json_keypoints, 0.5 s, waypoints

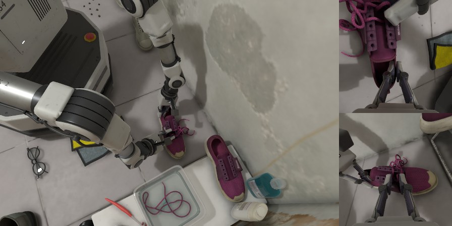R 604 -83 91, 42 71 -56, 66 -67 -35, 19. L 538 7 63, -11 -34 -93, -84 -47 27, 4. Camera 648 -360 947, -8 40 -91, 95 32 5
{"right": {"points": [554.2, -168.4, 158.6, 591.5, -70.1, 97.7, 617.0, -95.9, 84.0]}, "left": {"points": [550.9, 48.8, 175.2, 528.1, 2.0, 66.5, 548.0, 13.0, 60.1]}}

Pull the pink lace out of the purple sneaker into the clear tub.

{"right": {"points": [555.3, -167.6, 158.5, 597.9, -75.1, 94.3, 611.2, -88.3, 87.3]}, "left": {"points": [551.0, 47.7, 175.4, 529.6, 1.2, 66.3, 547.0, 10.4, 60.9]}}
